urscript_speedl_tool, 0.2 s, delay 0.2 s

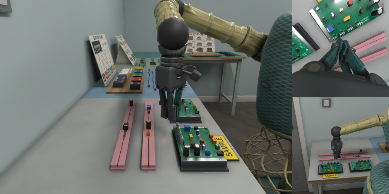R 70 246 565, -1 100 -1, -73 -1 -68, 4. Camera 327, 0 32 95, 100 1 0

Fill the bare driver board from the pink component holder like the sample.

speedl(in_tool([0.008, -0.226, 0.010, -0.02, -0.01, -1.24]), a=5)
rq_move(255)
